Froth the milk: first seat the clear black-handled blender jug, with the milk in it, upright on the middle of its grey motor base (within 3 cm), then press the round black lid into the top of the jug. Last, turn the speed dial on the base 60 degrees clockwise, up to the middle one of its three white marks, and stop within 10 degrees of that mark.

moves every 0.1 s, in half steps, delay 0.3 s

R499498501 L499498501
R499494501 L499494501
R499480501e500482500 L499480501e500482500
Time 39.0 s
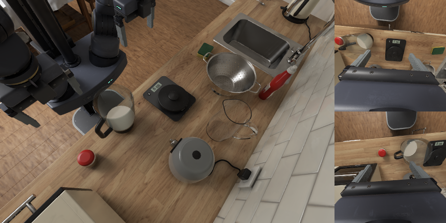C564 R444601296500600500563500578110e373560323 L487601365500600500563500578110e465559438

R497462503e500464500 L499462501e500464500
R497448503e500452500 L497448503e500452500
R497448503e501454499 L497448503e500454500
R499454501e501456499 L499454501e500456500
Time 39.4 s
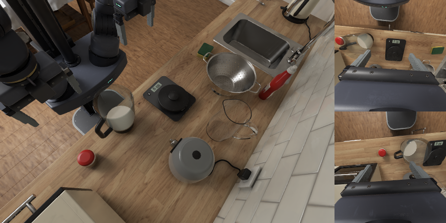C564 R444598296500600500563500578110e373560322 L487598364500600500563500578110e465558437

R499466501e499456501 L499466501e500458500
Re499474501 Le500474503
hold
R499500501 L500500503
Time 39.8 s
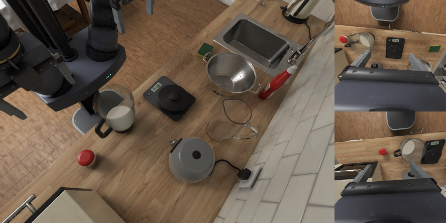C564 R444588296500600500563500578110e373550322 L487588365500600500563500578110e465549437

hold
hold
R501510518499494496460 L516498516
R507524535496488490460 L535498527
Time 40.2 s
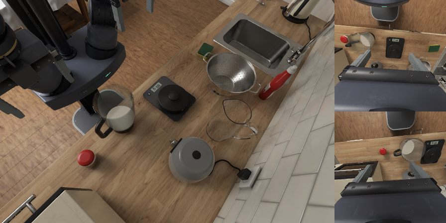C564 R444587296500600500563500578110e372547323 L487587365500600500563500578110e465545438

R510536552493482487460 L552498538
R510538558493476484500 L559500542
R510542558491472480500 L558500541
R510542558491470477460 L550498535
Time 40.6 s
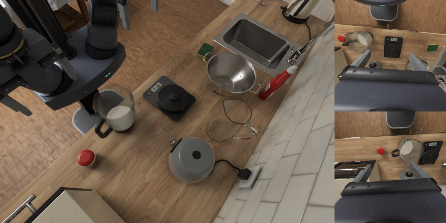C564 R445590301504600498559499581110e370547324 L492587368500600500563500578110e465546439

R509544559491468477460 L541498530
R507542558490468479473 L533498524
R509544557490468479500 L518498513
R510542552491468477500 L506498506
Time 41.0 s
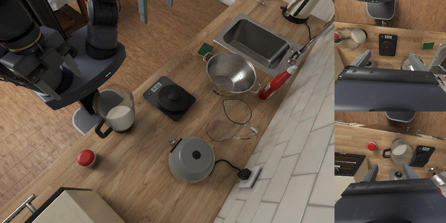C564 R447598311516599494544498590070e361547328 L503587374500600500563500578110e465546441

R510544549491468477500
R511546548490470479500
R514546545491472480500
R517548542493474482500
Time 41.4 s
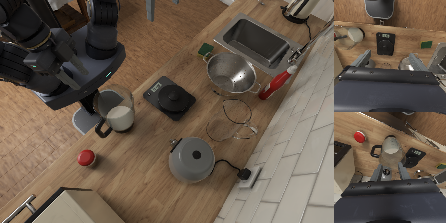C564 R450609323534594493519500598043e353549331 L508587377500600500563500578110e466546441

R518548535494476483500
R518546530494480486500
R518540521494484489500
R518536518496488490500
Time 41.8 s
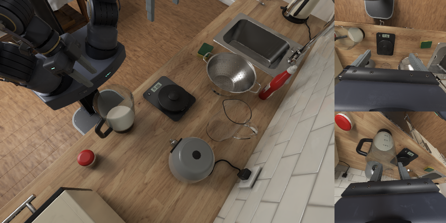C564 R454619332548588496500505600043e349550332 L508587377500600500563500578110e466546441

R511522511497492494500
hold
hold
hold
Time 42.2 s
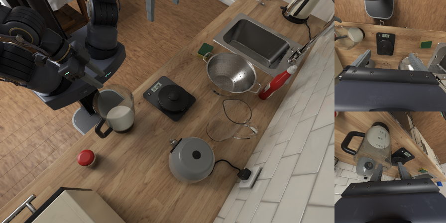C564 R458627336555584498490509599043e353549330 L508587377500600500563500578110e466546441

hold
hold
L496498501
hold
R497498500
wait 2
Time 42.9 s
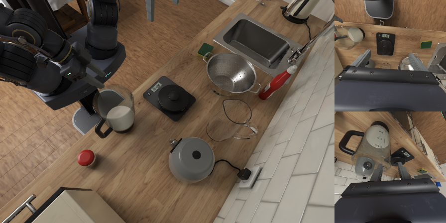C564 R458627336555584498489509599043e354548330 L507587377500600500563500578110e466546441

R510516499
R523532497
R534550497
R535556499
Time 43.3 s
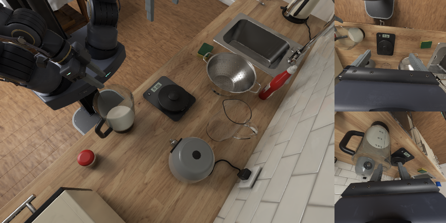C564 R458627336555584498489509599043e353548330 L507587377500600500563500578110e466546441

R534556500
R531548500
R525540503
R518532501
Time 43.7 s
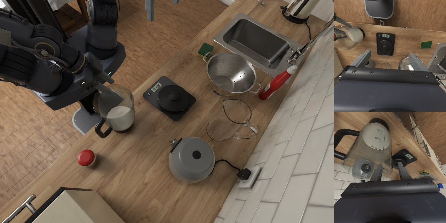C564 R465638335555584498489509599043e366546326 L507587377500600500563500578110e466546441

R510518501
hold
hold
hold
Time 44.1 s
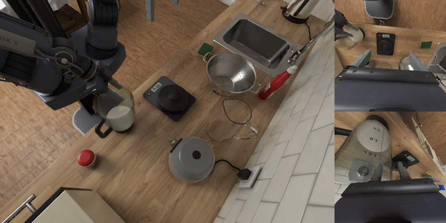C564 R470646335555584498489509599043e379546323 L507587377500600500563500578110e466546441

R497498500500500500460
R499498501500500500460
R499498501501500499460
R499500501500500500461
R497500500500500500500
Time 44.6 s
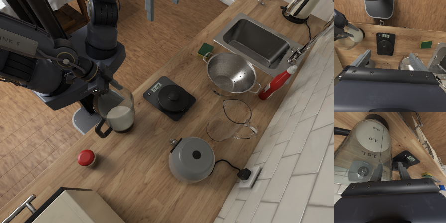C564 R470646335555584498489509599043e380546323 L507587377500600500563500578110e466546441

hold
hold
hold
R497490500
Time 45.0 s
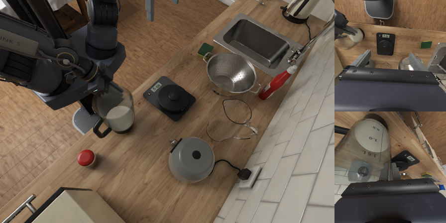C564 R471646336555584499489508599010e380546323 L507587378500600500563500578110e466546441

R497474500
R499452499
R501432499
R507422493
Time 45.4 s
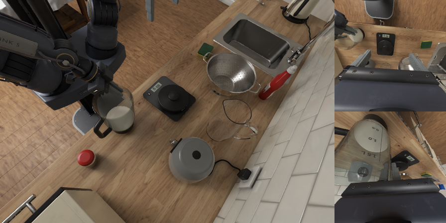C564 R471646336554584500489507599009e380546323 L507587377500600500563500578110e466546441

R520414483 L497500503
R535404473
R552406465
R564414459
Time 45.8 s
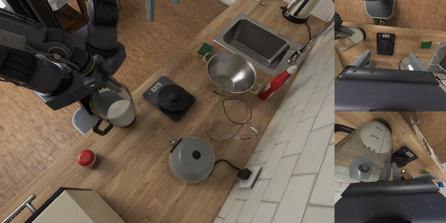C564 R471636335554584501489506599011e373546323 L507587377500600500563500578110e466546441

R569424453
R572430450
R575438450
R581440448
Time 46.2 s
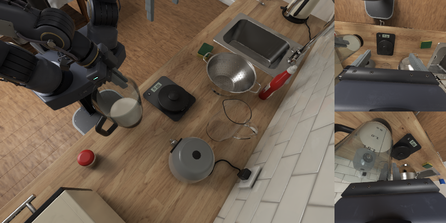C564 R479621330554584500489507599011e374547323 L507587378500600500563500578110e466546441

R582446446
R582450443
R583456445
R583460445
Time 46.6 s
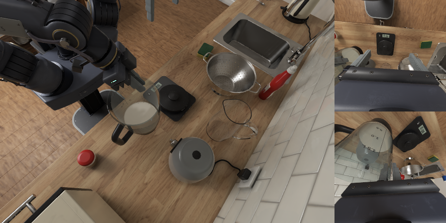C564 R496607318554584501489506599011e387548318 L507587378500600500563500578110e466546441

R579468449
R572474450
R565480455
R561484459
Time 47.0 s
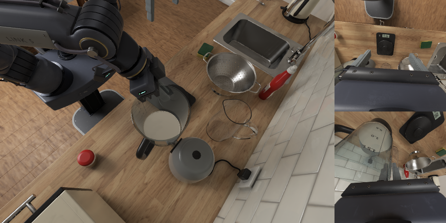C564 R514600307553584501489506599011e404554314 L507587377500600500563500578110e466546442

R554490463
R547494467
R540496472
R532496476
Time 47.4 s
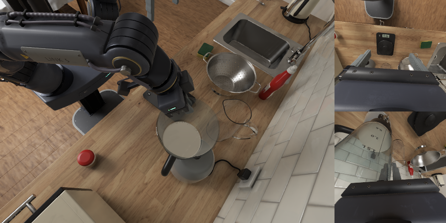C564 R528598298554584501489506599011e420563312 L507587378500600500563500578110e465546442

R525498480
R516498487
hold
hold
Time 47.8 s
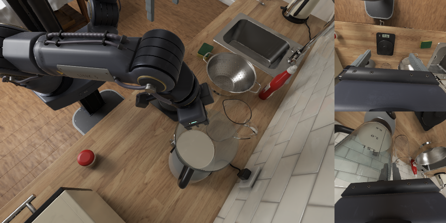C564 R537599292554584501489506599011e433573313 L507587378500600500563500578110e465546442

R494490500494500497500
R494492500493500499500
R496492499493500499500
R494492500
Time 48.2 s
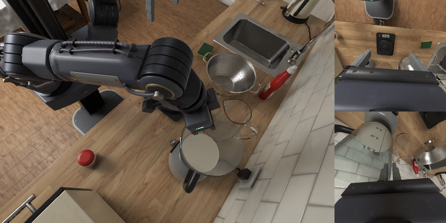C564 R540600290555584500489507599011e437576313 L507587378500600500563500578110e465546442

hold
hold
R499500504
R504508507493500499500
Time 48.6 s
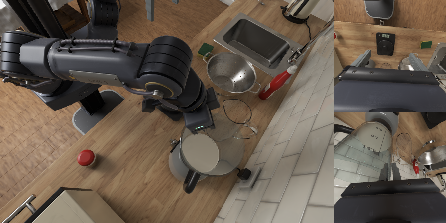C564 R540600290555584499489508599011e436576313 L507587378500600500563500578110e465546442

R508516511
R508516511
R507516513
R506514511
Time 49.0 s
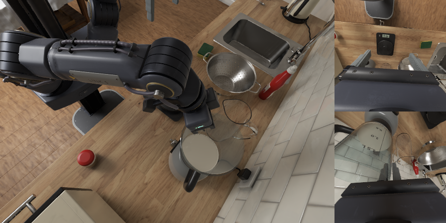C564 R540601291555583499489508599011e436575313 L507587378500600500563500578110e465546442

R504512510
R504512507
R503510503
hold
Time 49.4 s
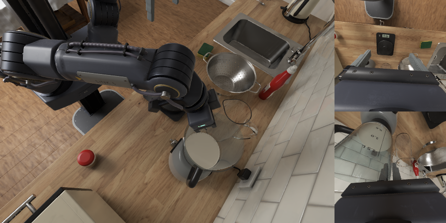C564 R543606293555583498489509599011e436576314 L507587378500600500563500578110e465546442

hold
hold
R504504499
R511504503
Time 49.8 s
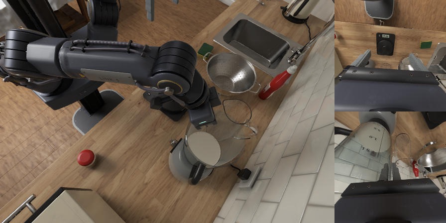C564 R543607295554584498489510599010e437576315 L507587378500600500563500578110e466546442

R516504507
R516500507
hold
hold
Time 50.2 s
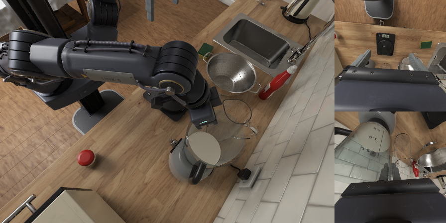C564 R544607295554584498489509599010e439577316 L507587378500600500563500578110e466546441

hold
hold
R501500501503500497540
R501500501503500497540
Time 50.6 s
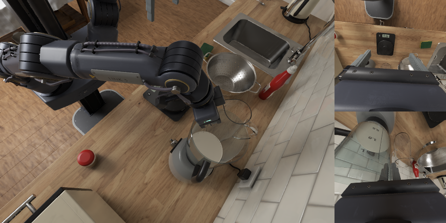C564 R546608296554584498489510599009e441579317 L507587378500600500563500578110e466546442

R501500499500500497540
R500500497496498496540
R500500497496498496540
R499498499499500496540
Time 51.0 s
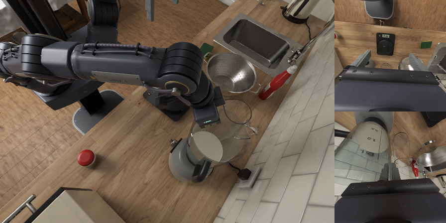C564 R546608296554584500490507599009e442580317 L507587378500600500563500578110e466546442

R497498500500500500535
R497500500500500500500
R497500503
hold
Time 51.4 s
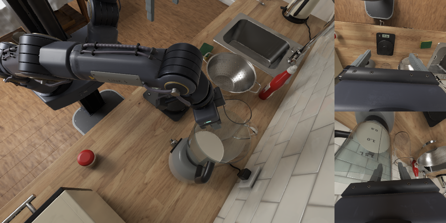C564 R547608296555583499489509599049e441579316 L507587378500600500563500578110e466546442

hold
R497498500
R494496500
R484480501
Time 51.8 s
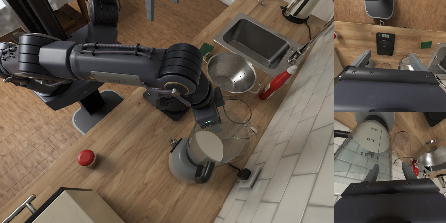C564 R547608296555584499489509599072e441579316 L507587378500600500563500578110e466546442

R472460500
R458438500
R448428504
R435424514500502497500
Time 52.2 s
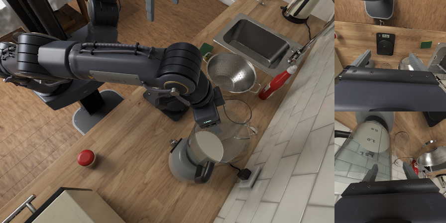C564 R546608296555584499489509599072e440578316 L507587378500600500563500578110e466546442

R429436528501502496500
R431472547503502494500
R442512564503502494500
R451544575501504493500
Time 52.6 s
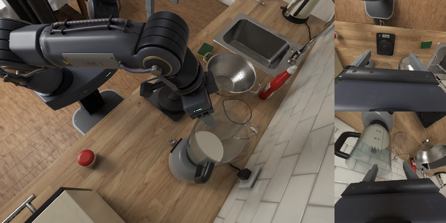C564 R537594297556583498490509599072e431569316 L507587378500600500563500578110e465546442

R456558581503506492500
R458570585504506490500
R463574582504506490500
R468578581506506489500
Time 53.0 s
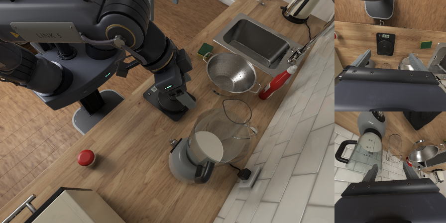C564 R525594309560580498492508599072e413556316 L507587378500600500563500578110e466546441

R473582578504506487500
R475588576504506487500
R482588572503506489500
R486584565504506490500
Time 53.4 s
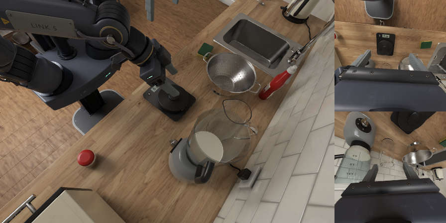C564 R518608325566575497498506600072e403550321 L507587378500600500563500578110e466546441

R493576555504504490500
R494574548503504492500
R499578544503504492500
R503576540503504492500e554532672
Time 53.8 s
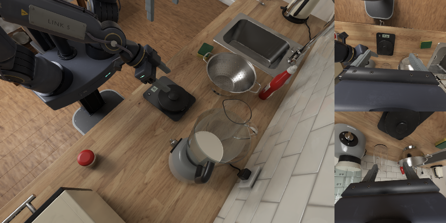C564 R515626340572570496503504600072e405548333 L507587378500600500563500578110e466546441

R511568528501504493500e554550655
R517562520500504494500e552560623
R518554510501504496500e547558586
R516542504501502496500e538548555
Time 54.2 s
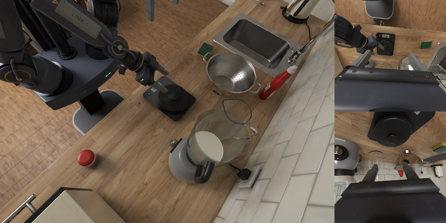C564 R515643349575566496505501600072e414550361 L507587378500600500563500578110e466546441

R508526500e524530530
Re511512511
hold
hold
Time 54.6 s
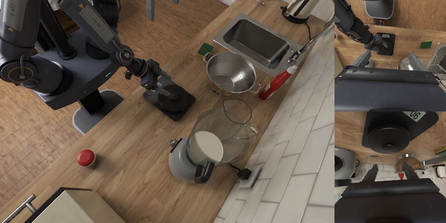C564 R519654352577563494507500600072e424561380 L508587378500600500563500578110e466546441

hold
hold
R506512500
R513528499
R517542497
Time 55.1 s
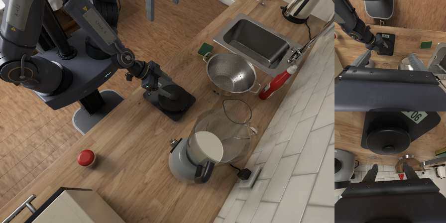C564 R520656352577563494507500600072e425563382 L507587378500600500563500578110e466546441

R518544496
R517542497
R514536497
R511528500
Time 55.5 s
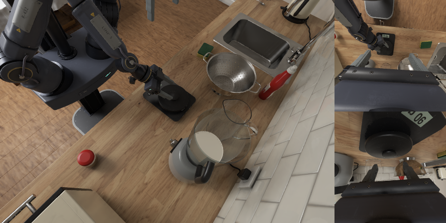C564 R523662352577563494507500600072e430567383 L508587378500600500563500578110e466546441

R508522497
R504512499
hold
hold
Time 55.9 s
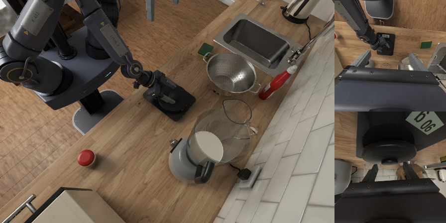C564 R526669351577563494507500600072e436575385 L507587378500600500563500578110e466546441

hold
hold
hold
R496498499
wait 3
